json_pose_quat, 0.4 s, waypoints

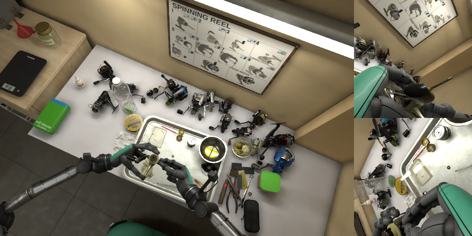R 516 19 222, 11 99 1, 57 -6 -82, 0, tips 15 44 123, 24 53 125, 7 61 126, -10 43 56, -22 42 51. L 501 61 231, -11 -99 0, -99 11 7, 85, tips 14 6 125, 24 -90 126, 6 -97 126, -10 -43 56, -22 -42 51. Base. Camera 399 -78 1039, 34 12 -93, 35 -94 0
{"right": {"position": [0.516, 0.019, 0.222], "rotation": [0.664, -0.682, -0.176, -0.252], "gripper": 0.000, "thumb": [0.015, 0.044, 0.123], "index": [0.024, 0.053, 0.125], "middle": [0.007, 0.061, 0.126], "ring": [-0.010, 0.043, 0.056], "little": [-0.022, 0.042, 0.051]}, "left": {"position": [0.501, 0.061, 0.231], "rotation": [0.542, 0.490, -0.509, 0.455], "gripper": 0.085, "thumb": [0.014, 0.006, 0.125], "index": [0.024, -0.090, 0.126], "middle": [0.006, -0.097, 0.126], "ring": [-0.010, -0.043, 0.056], "little": [-0.022, -0.042, 0.051]}, "base": [0.000, 0.000, 0.000]}

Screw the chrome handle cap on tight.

{"right": {"position": [0.518, 0.019, 0.222], "rotation": [0.693, -0.707, -0.059, -0.131], "thumb": [0.016, 0.052, 0.119], "index": [0.023, 0.048, 0.124], "middle": [0.006, 0.054, 0.123]}, "left": {"position": [0.502, 0.060, 0.232], "rotation": [0.541, 0.489, -0.509, 0.457], "gripper": 0.069, "thumb": [0.016, -0.028, 0.127], "index": [0.023, -0.075, 0.126], "middle": [0.006, -0.081, 0.125], "ring": [-0.011, -0.042, 0.056]}}
